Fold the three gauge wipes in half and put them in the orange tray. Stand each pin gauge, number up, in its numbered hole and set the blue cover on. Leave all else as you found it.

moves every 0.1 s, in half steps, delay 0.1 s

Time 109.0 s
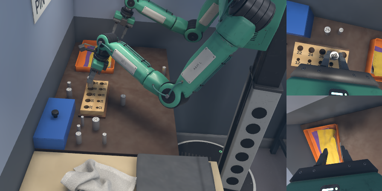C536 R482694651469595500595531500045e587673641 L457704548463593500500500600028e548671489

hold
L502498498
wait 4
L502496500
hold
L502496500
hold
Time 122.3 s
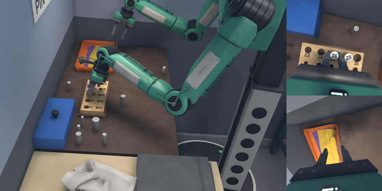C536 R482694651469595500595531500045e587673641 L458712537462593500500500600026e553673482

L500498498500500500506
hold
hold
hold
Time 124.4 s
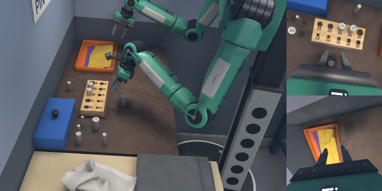C536 R482694651469595500595531500045e587673641 L489703533462593500500500600041e574679471

L541512494
L529520495
L520518498
L512512499
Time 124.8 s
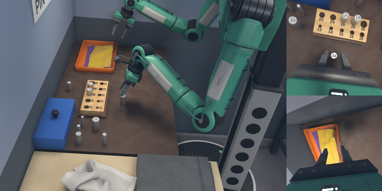C536 R482694651469595500595531500045e586673641 L496706532463593500500500600041e579680468

hold
hold
L502498498
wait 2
L502502500
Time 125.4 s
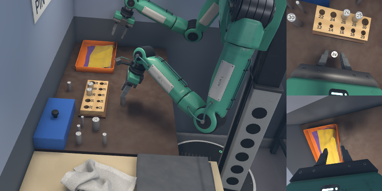C536 R482694651469595500595531500045e586673641 L496707532463593500500500600041e580680468

L500506500
L500510502
L500514502
L502518502
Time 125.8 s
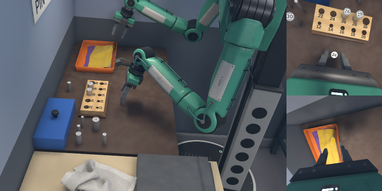C536 R482694651469595500595531500045e587673641 L496709533463593500500500600041e580680468

L502518500500498500500
L502518500
L502516500
L502512500
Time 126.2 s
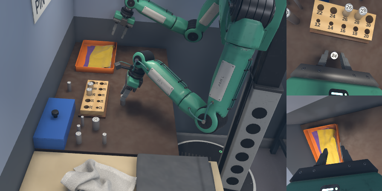C536 R482694651469595500595531500045e587673641 L496714533463593500499500600041e581680469

L502508498
hold
hold
L500498500500500502473
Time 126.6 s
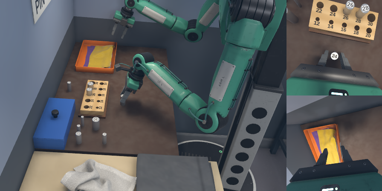C536 R482694651469595500595531500045e587673641 L496715533463593500499500600041e582680469

hold
hold
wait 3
L502496498
L502492498
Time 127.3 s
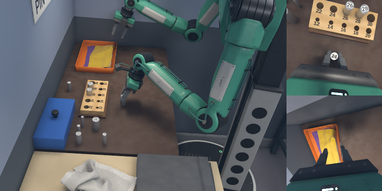C536 R482694651469595500595531500045e586673641 L496715533462593499499500600024e582680469

L502484498
L502478500
L502472500500502498500
L500464498
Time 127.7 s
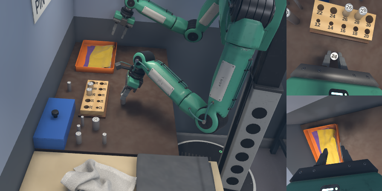C536 R482694651469595500595531500045e587673641 L496712533462593500499500600024e581680469

L494454497
L486450497
L480462496
L475480493
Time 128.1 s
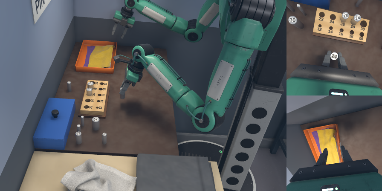C536 R482694651469595500595531500045e587673641 L494703532463593500500500600024e576679470

L465492492
L457496490
L451496489e462488500
L447496488e458488500
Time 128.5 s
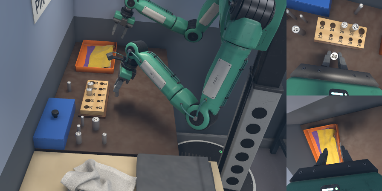C536 R482694651469595500595531500045e587673641 L486701531463593500500500600024e570678471

L443496488
L441496488
L441494488502500502500
L443496488
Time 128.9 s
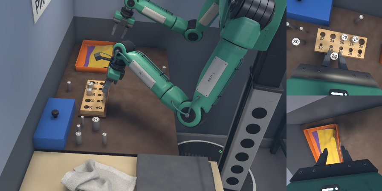C536 R482694651469595500595531500045e587673641 L474701529463593500500500600024e563676472

L449496489
L457496490
L467500493
L475504493
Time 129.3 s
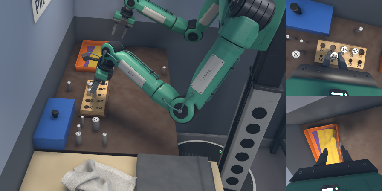C536 R482694651469595500595531500045e587673641 L462701526463593500500499600024e555673473

L482510496
L488514497
L494510497
L498506498
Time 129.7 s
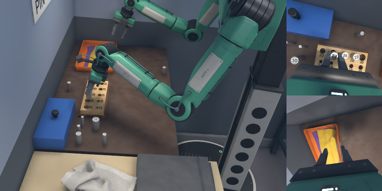C536 R482694651469595500595531500045e587673641 L458704525463593500500500600024e554672474

hold
hold
hold
L502498500
L500500500
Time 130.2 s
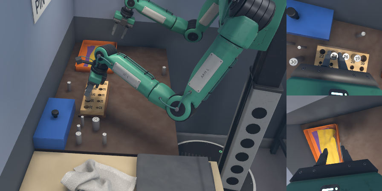C536 R482694651469595500595531500045e587673641 L457705525463593500500500600024e554672474

L500502498
L502502498
L502502498
L502502500
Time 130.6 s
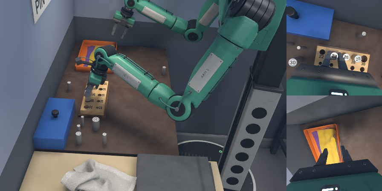C536 R482694651469595500595531500045e587673641 L457706525463593500500500600024e554672474

L502504500
L502508500
L502508500
L502508500
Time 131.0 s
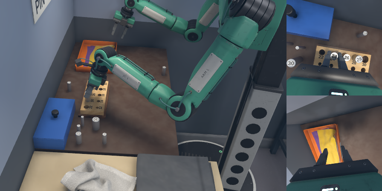C536 R482694651469595500595531500045e587673641 L457708525463593500500500600024e554673474

L502508498
L502508498
L502508498
L502506500
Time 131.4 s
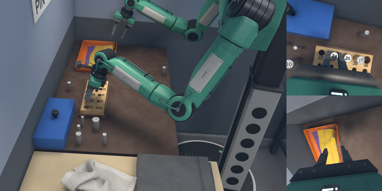C536 R482694651469595500595531500045e587673641 L457710525463593500500500600024e555673474

L502504500
hold
L502500500
L502500500
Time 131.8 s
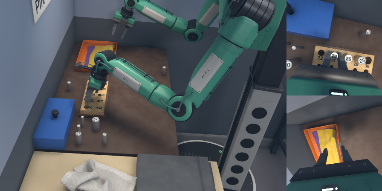C536 R482694651469595500595531500045e587673641 L457712525463593500500500600024e555673474

L502502500
hold
L502502498
L502504498
L502498500
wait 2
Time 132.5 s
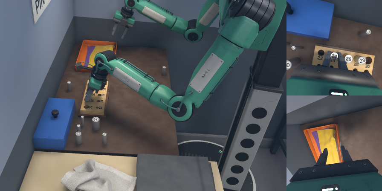C536 R482694651469595500595531500045e587673641 L457712525462593500500500600024e555673475

hold
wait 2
L502498498500500500510
L502498498500500500506
hold
